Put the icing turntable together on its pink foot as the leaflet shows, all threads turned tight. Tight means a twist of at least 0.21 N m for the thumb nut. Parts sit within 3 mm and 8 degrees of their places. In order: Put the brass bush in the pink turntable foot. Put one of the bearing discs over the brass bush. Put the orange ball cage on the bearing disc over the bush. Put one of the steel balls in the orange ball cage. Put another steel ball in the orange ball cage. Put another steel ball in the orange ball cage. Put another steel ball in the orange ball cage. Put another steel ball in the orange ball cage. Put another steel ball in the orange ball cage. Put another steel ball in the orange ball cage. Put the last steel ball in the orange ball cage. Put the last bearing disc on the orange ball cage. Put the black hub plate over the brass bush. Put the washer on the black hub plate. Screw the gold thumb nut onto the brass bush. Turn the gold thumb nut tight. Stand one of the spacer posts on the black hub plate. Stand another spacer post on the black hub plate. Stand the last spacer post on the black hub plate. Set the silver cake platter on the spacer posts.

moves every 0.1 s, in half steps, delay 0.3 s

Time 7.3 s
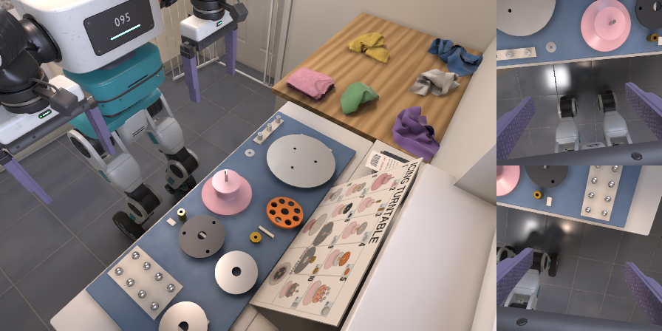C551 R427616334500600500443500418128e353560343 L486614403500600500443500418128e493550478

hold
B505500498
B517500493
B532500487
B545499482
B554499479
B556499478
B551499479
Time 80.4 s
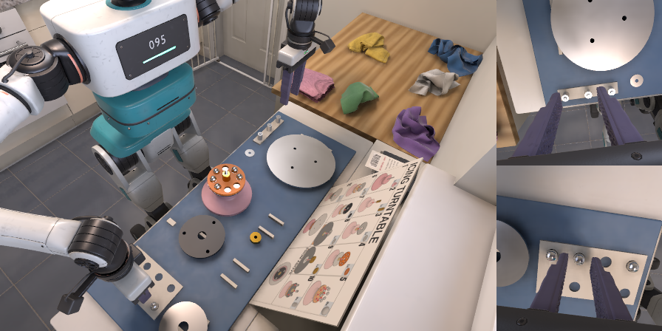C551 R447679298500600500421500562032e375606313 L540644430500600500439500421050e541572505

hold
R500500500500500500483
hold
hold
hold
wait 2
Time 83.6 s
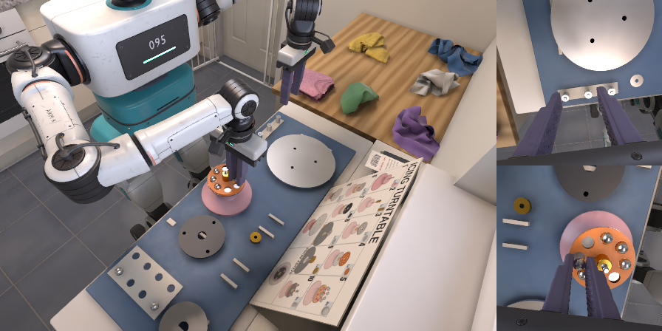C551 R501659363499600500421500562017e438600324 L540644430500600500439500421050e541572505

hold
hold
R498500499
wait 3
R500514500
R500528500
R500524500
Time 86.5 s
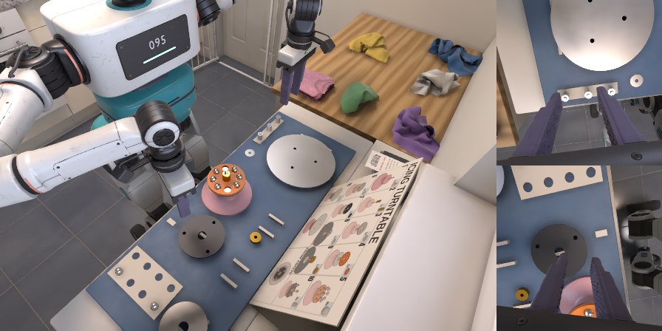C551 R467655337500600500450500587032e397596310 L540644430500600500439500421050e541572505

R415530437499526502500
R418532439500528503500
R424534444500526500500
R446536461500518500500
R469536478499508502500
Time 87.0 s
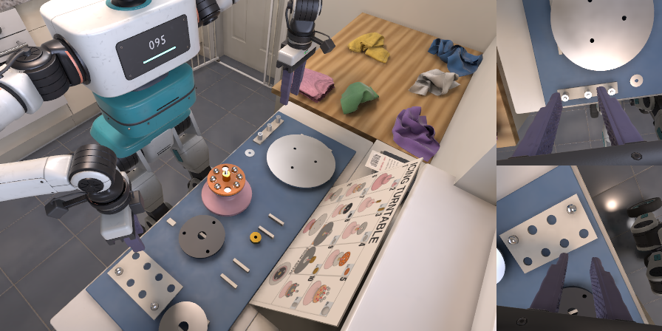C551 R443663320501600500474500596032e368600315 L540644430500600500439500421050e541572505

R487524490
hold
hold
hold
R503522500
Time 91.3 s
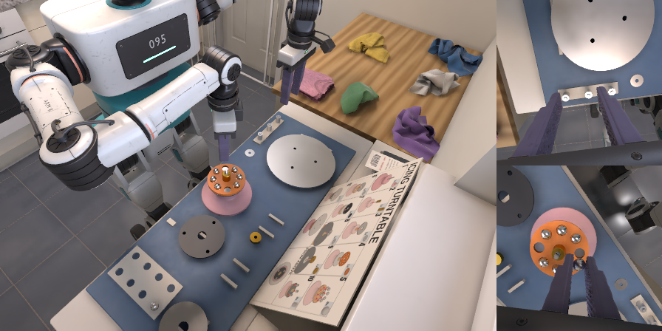C551 R493652377499600500488500599017e440593325 L540644430500600500439500421050e542572505

hold
R500502500
hold
hold
R500514500
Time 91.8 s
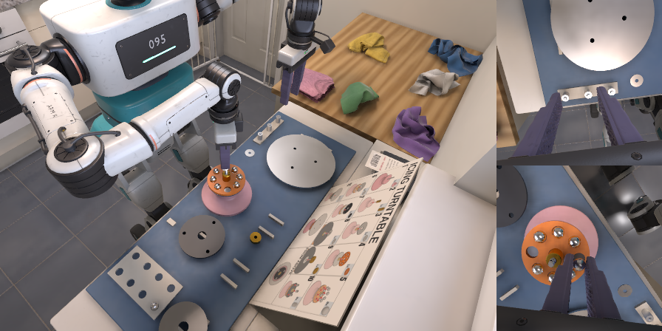C551 R493659377500600500488500599017e439597325 L540644430500600500439500421050e542572505

R500526500
R500522500
R500510500500500500507
R500504500
hold
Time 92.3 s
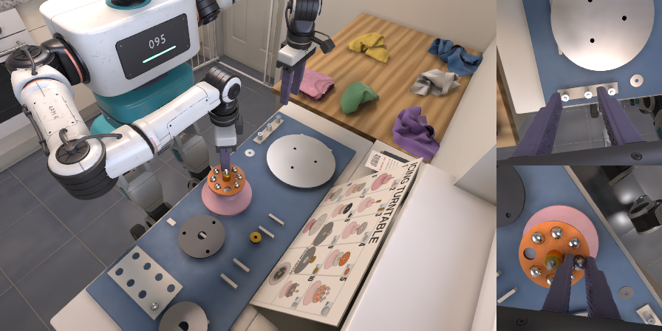C551 R493662377500600500488500599017e439598325 L540644430500600500439500421050e542572505

hold
R500494500
R500466500
R498434499
R498412493
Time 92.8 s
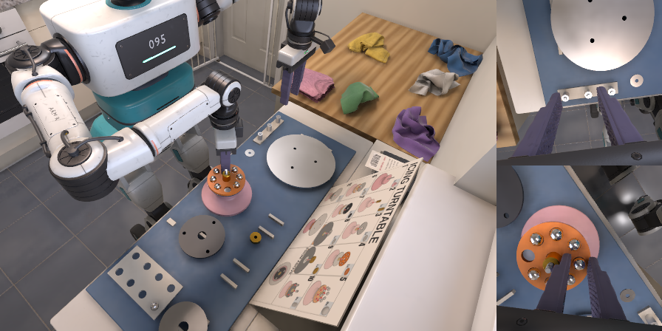C551 R493664377500600500488500599024e439599325 L540644430500600500439500421050e542572505

R492406484500500500508
R480434454
R466472423
R459504406
R457522402
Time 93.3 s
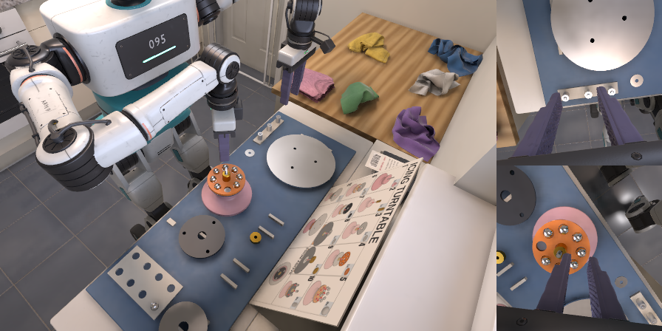C551 R492646375500600500488500599024e438590324 L540644430500600500439500421050e542572505

R457528402
R457528402
R457530404
R459530403
R459528403
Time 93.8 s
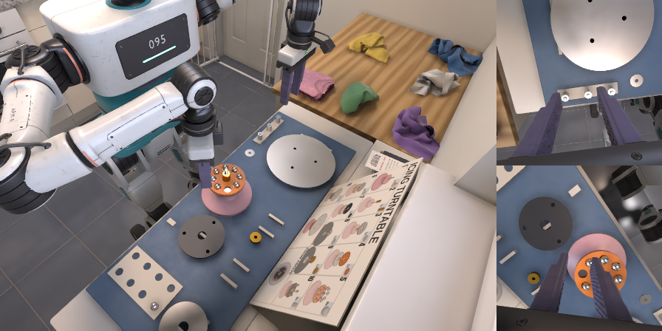C551 R482646351501600500488500599032e418593314 L540644430500600500439500421050e542572505

R457528402
R456528403
R459528403
R459528403
R457530404e460500502
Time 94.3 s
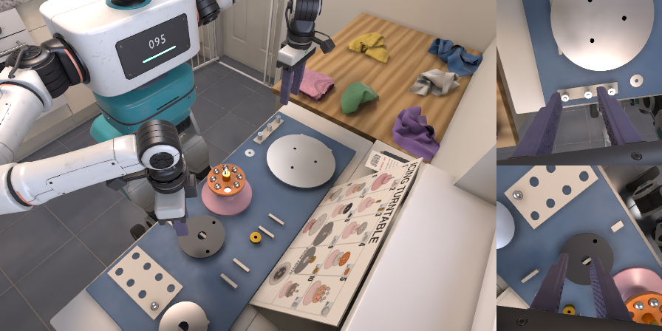C551 R470654324500600501488499599032e397598310 L540644430500600500439500421050e542572505

R460536411
R467544422
R479550449
R490546477
R498528493
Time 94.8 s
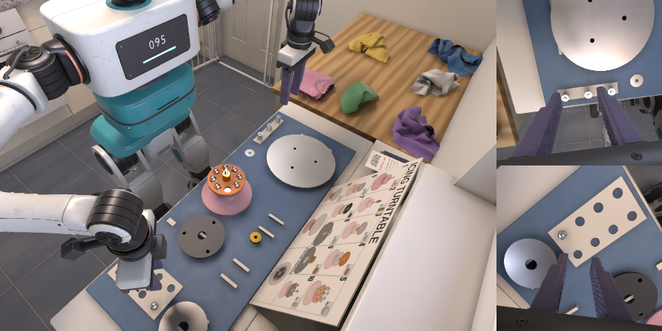C551 R459662298500600501488499599032e385600311 L540644430500600500439500421050e541572505

hold
hold
hold
hold
R502522501
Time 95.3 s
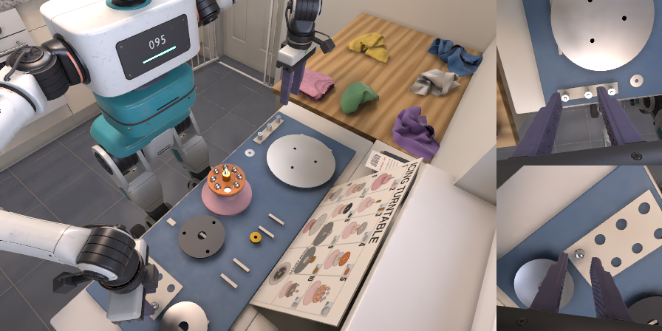C551 R456672291500600500488500599032e383603311 L540644430500600500439500421050e541572505

R500544500
R500550500
R500542500
R500526500
R500512500
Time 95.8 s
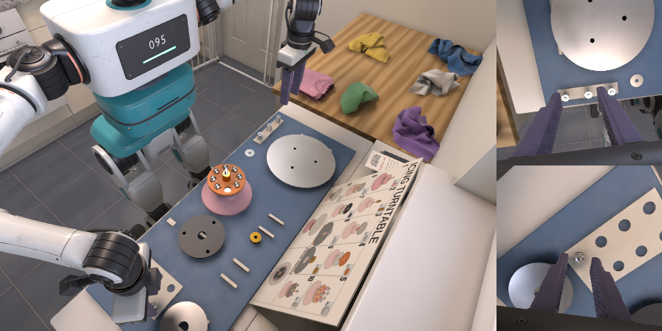C551 R456678291500600500488500599032e384604311 L540644430500600500439500421050e541572505

R500504500
hold
hold
R500500500500500500483
hold
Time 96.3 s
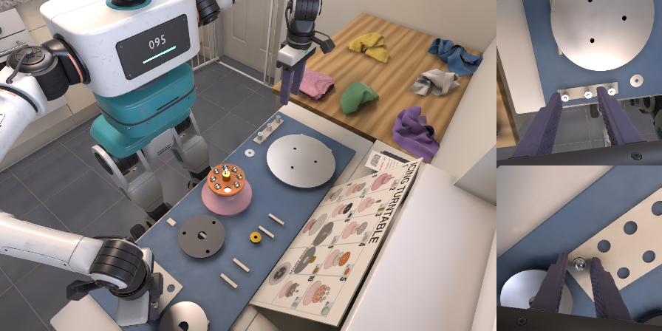C551 R456683291500600500488500599032e384607311 L540644430500600500439500421050e541572505

hold
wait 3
R502494501
R502470504
R507446510
R520442536
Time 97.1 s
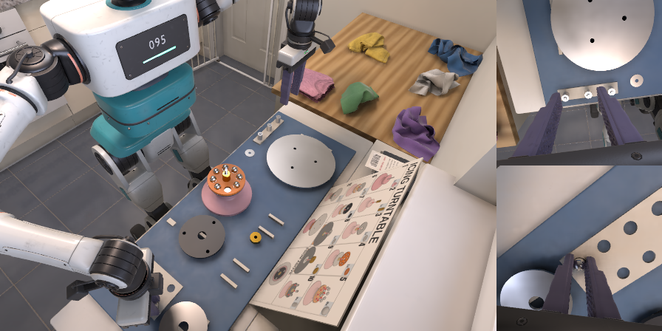C551 R456683291500600500488500599017e384607311 L540644430500600500439500421050e541572505

R535452562
R546464578
R549472583
R550478586e545490497
R550478586
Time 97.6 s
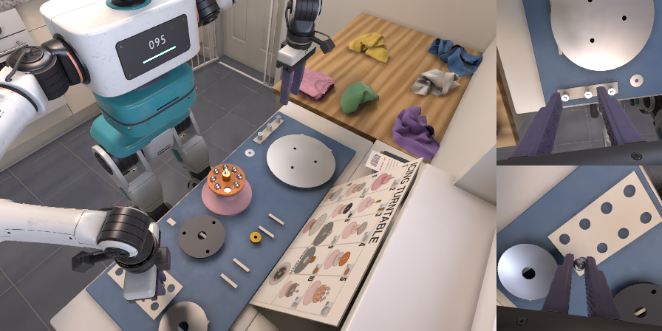C551 R461670301500600500488500599017e386604311 L540644430500600500439500421050e541572505

R550478586 L500500500
R550478586
R550476586
R551476585
R551478585
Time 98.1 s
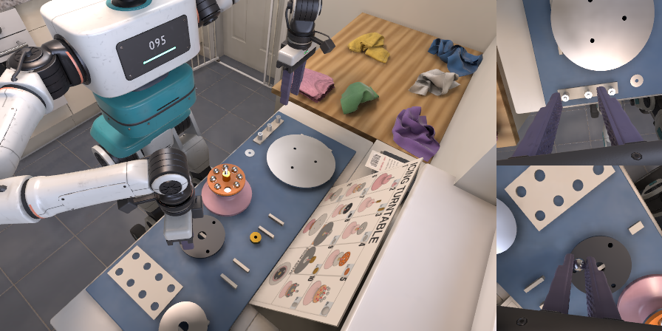C551 R475664325500600499488500599017e400602311 L540644430500600500439500421050e541572505

R550478586
R549480583
R544484577
R535500557
R522514534
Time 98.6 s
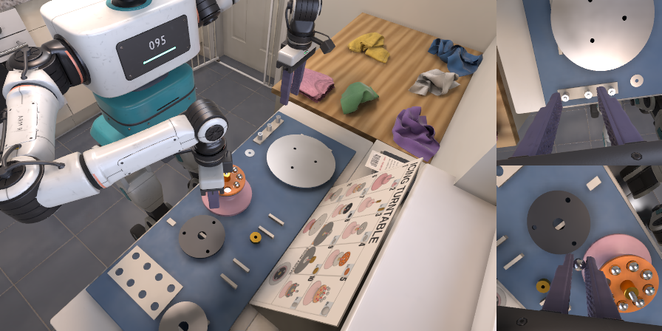C551 R489658348500600500488500599017e420599315 L540644430500600500439500421050e541572505

R508516516
R502510504
hold
R500502500
hold
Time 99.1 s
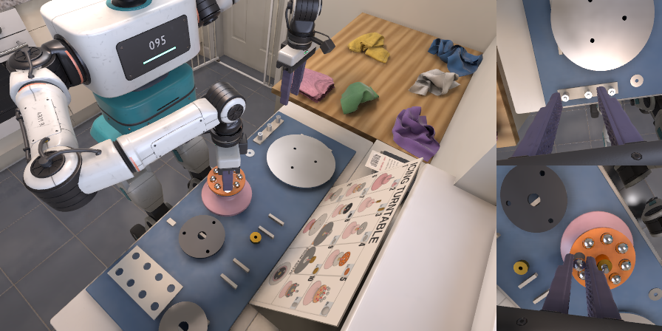C551 R495659359500600500488500599017e432600320 L540644430500600500439500421050e541572505

hold
R500514500
R500528500
R498524499
R498510499500500500507
R500502500
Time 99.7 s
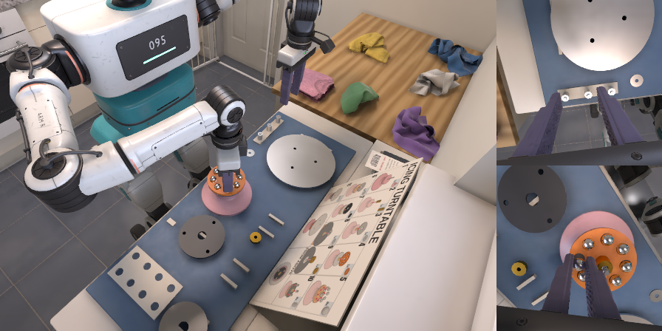C551 R495661359500600500488500599017e432600320 L540644430500600500439500421050e541572505

hold
hold
R500500500
hold
R500496500
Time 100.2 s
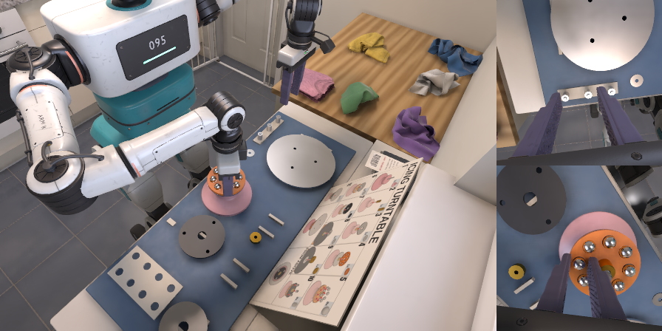C551 R495664359500600500488500599024e432602320 L540644430500600500439500421050e541572505

R498470499
R499442494
R496422479e491454495
R489420461500500500540
R482442435500500500540
R476476413500500500540
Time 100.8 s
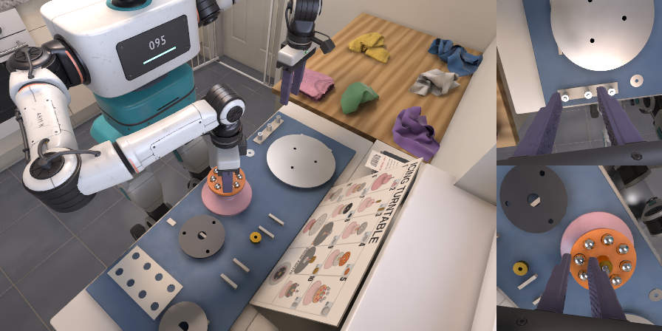C551 R495657359500600500488500599024e432599320 L540644430500600500439500421050e541572505

R475504405500500500540
R475524405500500500540
R475534405499500502540
R475534405499500502540
R473534407500500500537
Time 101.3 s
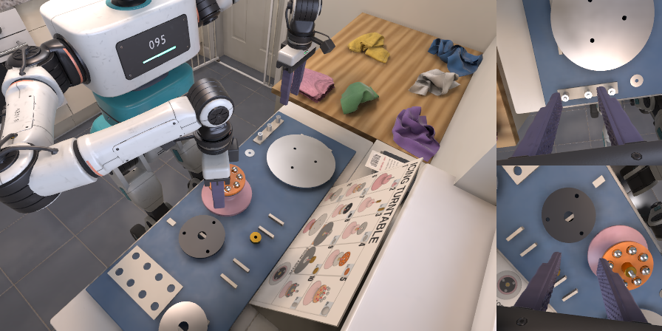C551 R490646340501600500488500599062e421593315 L540644430500600500439500421050e541572505

R473534407
R475534405
R475534405497500500500
R475534405
R475534408
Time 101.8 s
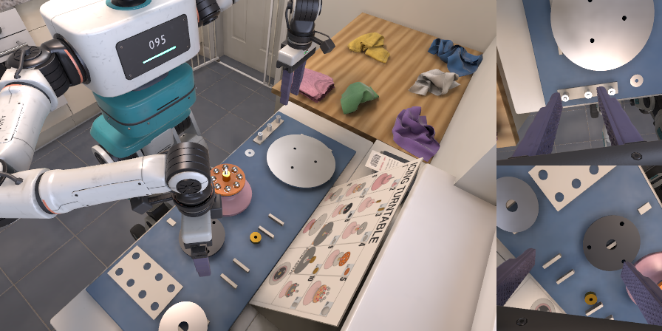C551 R483655314500600501488499599122e409598312 L540644430500600500439500421050e541572505

R475534411
R478538420
R485540443
R493536470
R500522487
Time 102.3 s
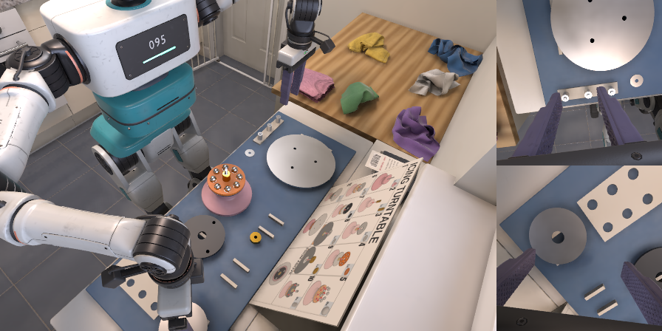C551 R476664289500600501488499599122e405601311 L540644430500600500439500421050e541572505

hold
R500500500
hold
R500504500
R500522500
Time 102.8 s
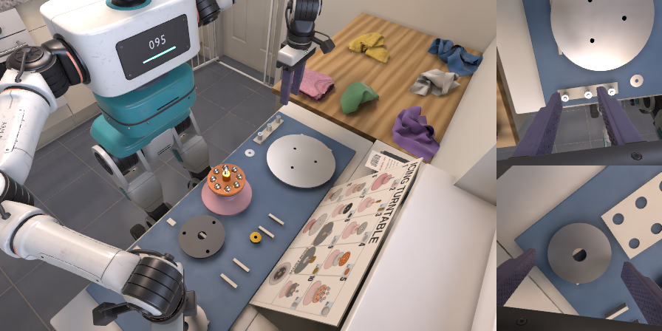C551 R474672280500600500488500599122e406604311 L540644430500600500439500421050e541572505

R500540500
R499544502
R502538501
R500526500
R500512500
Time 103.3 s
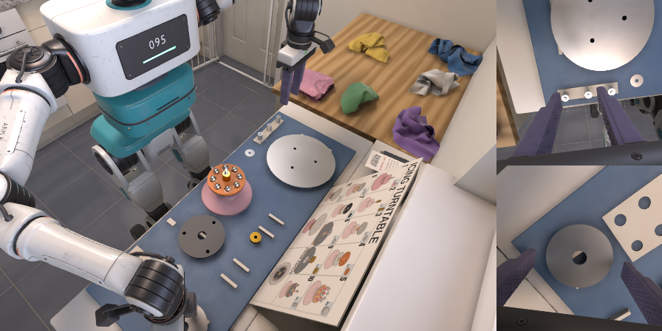C551 R474676280500600500488500599122e406606312 L540644430500600500439500421050e542572505

R500504500
hold
R500500500500500500470
hold
hold
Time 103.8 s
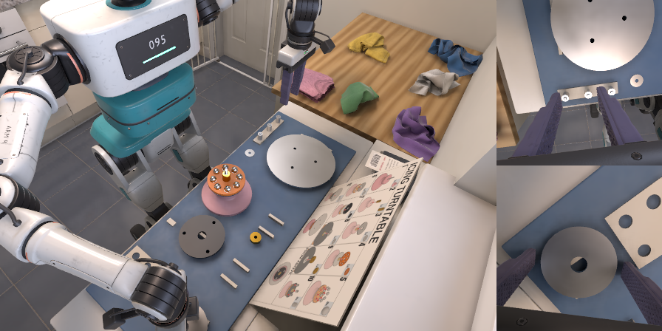C551 R474682280500600500488500599122e406608312 L540644430500600500439500421050e542572505

hold
hold
hold
R502496501
R503472512
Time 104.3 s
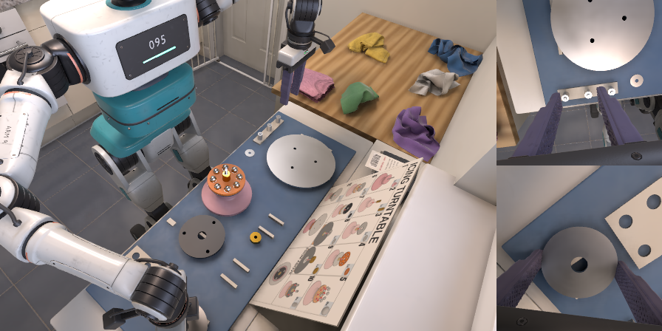C551 R474682280500600500488500599102e406608312 L540644430500600500439500421050e542572505

R506448528
R515442557
R518452585
R521458597e498482499
R523462598e510482500
R523464598e514482501
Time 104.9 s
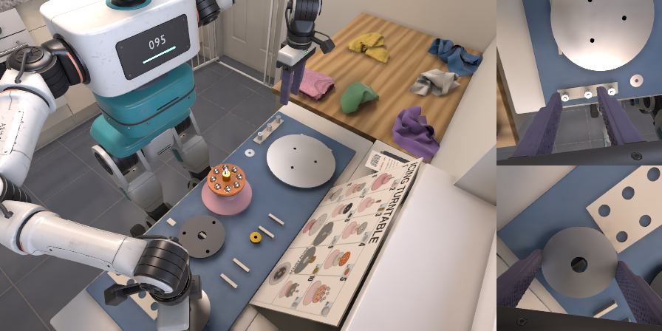C551 R476673290500600499488501599102e404605311 L540644430500600500439500421050e542572505

R523464598e523490503
R522462600e532490504
R523462598e534484506
R523462598
R523462598
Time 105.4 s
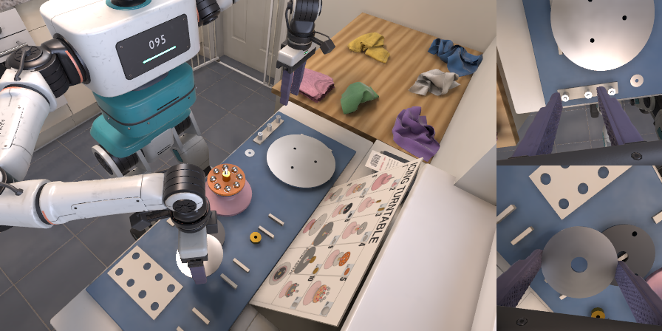C551 R482663316500600499488501599102e407601311 L540644430500600500439500421050e542572505

R523464598
R524462597
R523462598
R523466595
R522476590
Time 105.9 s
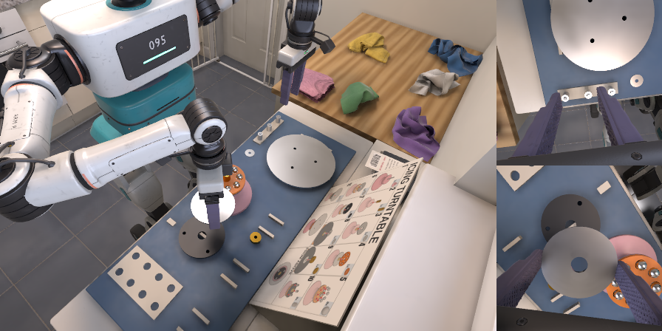C551 R488653343500600499488501599102e418597314 L540644430500600500439500421050e541572505

R519490577
R511518551
R505542524
R501550508
R500546503
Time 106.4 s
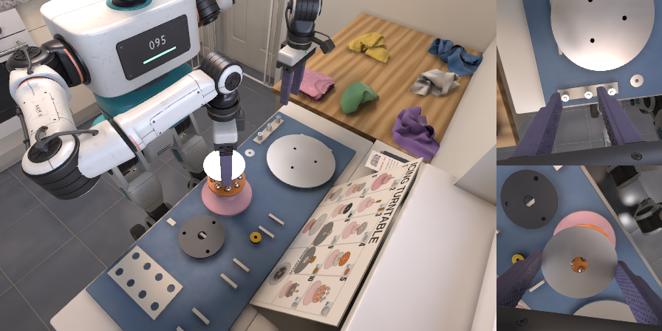C551 R494647367500600499488501599102e434593322 L540644430500600500439500421050e541572505

R500530500
R500512500
R501502498
hold
hold
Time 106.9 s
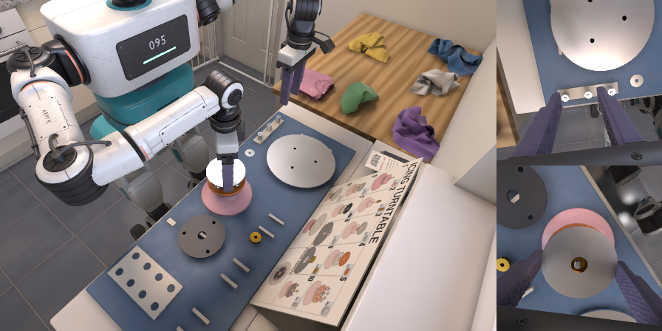C551 R494658369500600500488500599102e436599322 L540644430500600500439500421050e541572505

hold
R498498499
R500500497
R500504497
R500508497
R500508500
R500510500
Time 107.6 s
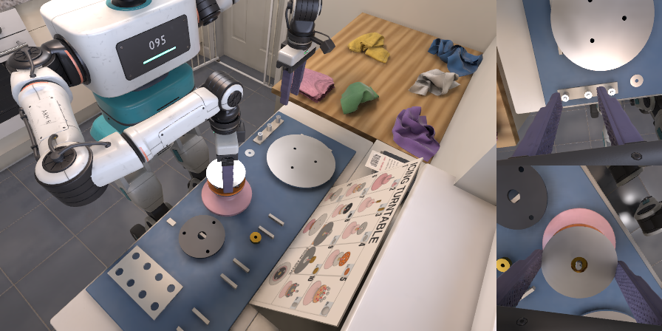C551 R494659368500600500488500599102e435599322 L540644430500600500439500421050e541572505

R500512500
R500510500
R500506500
hold
hold
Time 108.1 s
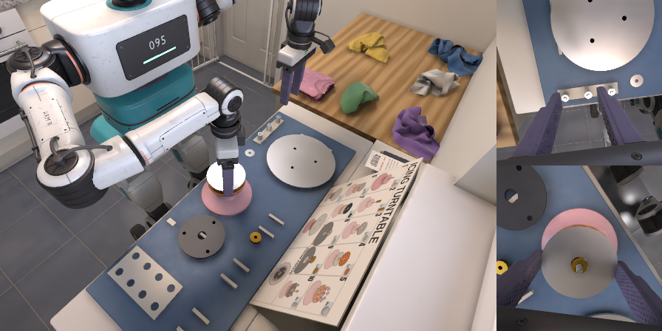C551 R494662368500600500488500599102e435601322 L540644430500600500439500421050e541572505

R500502500500500500514
hold
hold
hold
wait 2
R497484498
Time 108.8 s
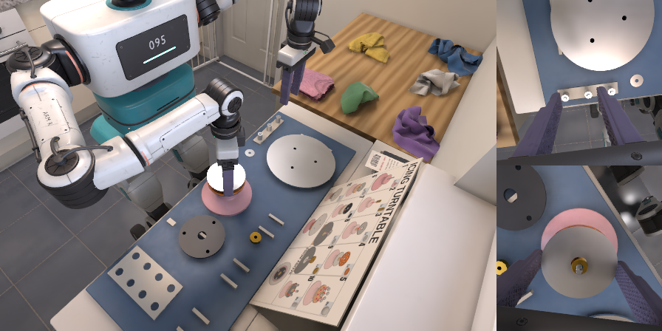C551 R494662368500600500488500599114e435601322 L540644430500600500439500421050e541572505

R496456492
R489446471500500500512
R473458439
R462478415
R457490404
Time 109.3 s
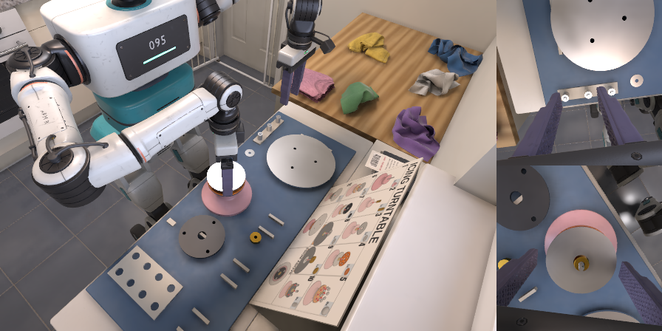C551 R494656366500600500488500599116e435599322 L540644430500600500439500421050e541572505

R457506404
R459524408
R467548424
R479572451
R491578476
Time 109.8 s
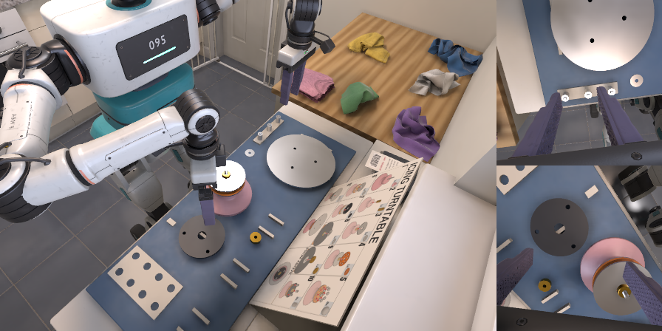C551 R483653343500600500488500599128e417597314 L540644430500600500439500421050e541572505

R497566490
R500542497
hold
R500502500
hold
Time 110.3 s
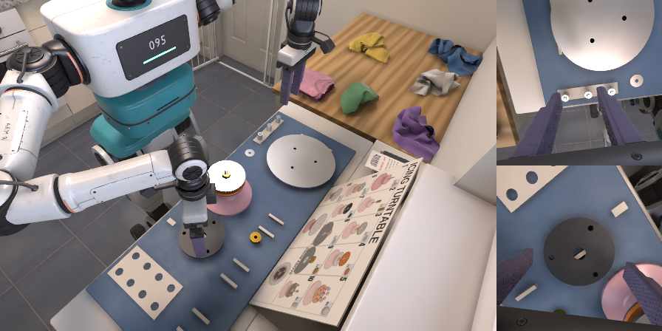C551 R479671333499600500488500599128e408605312 L540644430500600500439500421050e541572505

hold
R502520501
R502540501
R500546500e499512502
R500538500
R500524500
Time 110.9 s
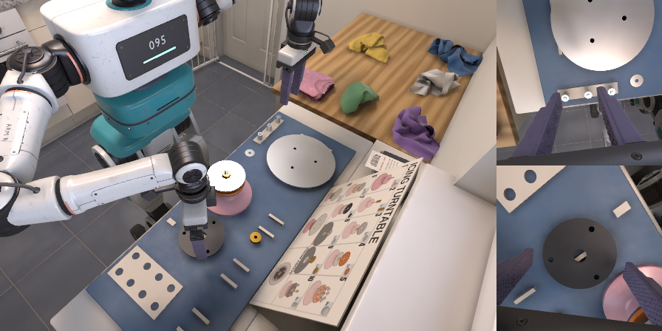C551 R479673333500600500488500599128e407607312 L540644430500600500439500421050e541572505

R500514500
hold
hold
R500500500501500498480
hold
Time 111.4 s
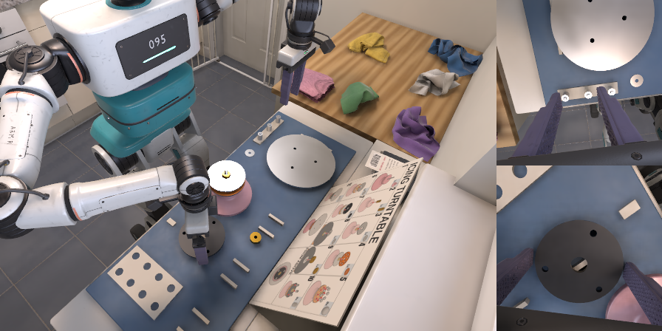C551 R479682333500600500488500599128e408610312 L540644430500600500439500421050e542572505

R500500500500500500500
hold
R500494500
R500470500
R500440500
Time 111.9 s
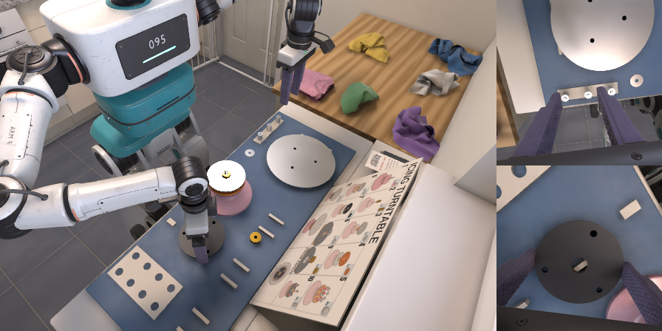C551 R479682333500600500488500599119e407610312 L540644430500600500439500421050e542572505

R500416503
R502408507500498500500
R505420516499492502500
R511438526499484502500
R514458531502474501500
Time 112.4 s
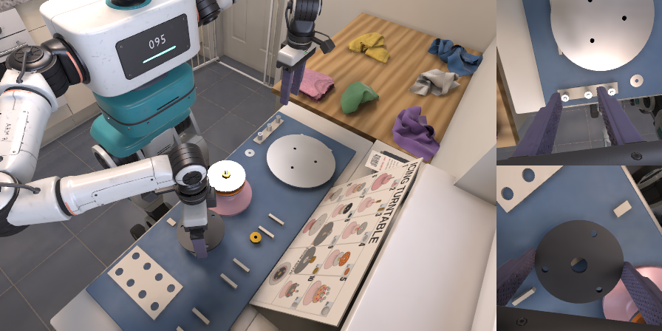C551 R479670334501600500488500599119e407605312 L540644430500600500439500421050e542572505

R514474531502468501500
R516482532500466500500
R515486537500464500500
R517486541500464500500
R517488541500466500500
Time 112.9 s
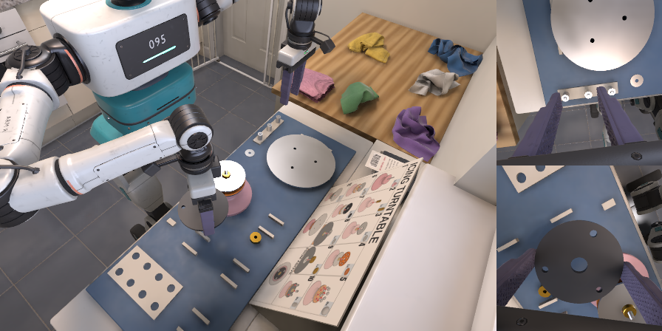C551 R482655340500600500470500595119e413599313 L540644430500600500439500421050e542572505

R518488539500466500500
R518488539501466498500
R518488542501466498500
R518488542500466500500
R517488541500464500500
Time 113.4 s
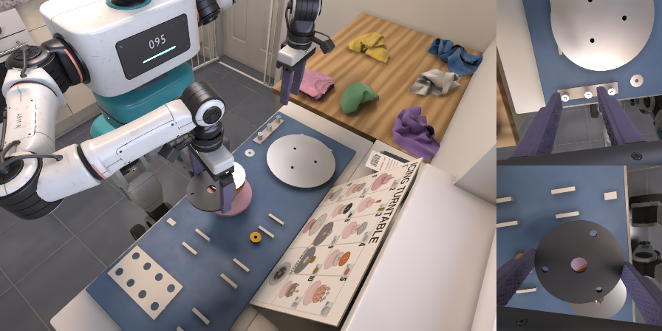C551 R487652351500600500440500580119e422597315 L540644430500600500439500421050e542572505

R515488539500464500500
R514494534500466500500
R514502531500470500500
R512516524500478500500
R508530519500488500500
